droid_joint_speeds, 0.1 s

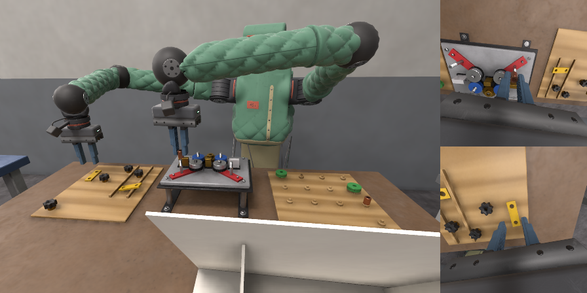R joints 116 66 -118 94 100 -86 12, 780 -546 64, 0 0 -100, 24 -97 0, 32. L joints 113 6 -106 76 -65 83 66, 823 -183 153, 0 1 -100, 2 -100 -1, 15. Torso joints 532. Camera 1300 44 376, -90 -22 -38, -23 97 -1

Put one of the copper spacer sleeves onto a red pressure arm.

[0.00, 0.00, 0.00, 0.00, 0.00, 0.00, 0.00, 0.71, 0.00, 0.00, 0.00, 0.00, 0.00, 0.00, 0.00, 1.00, 0.000]
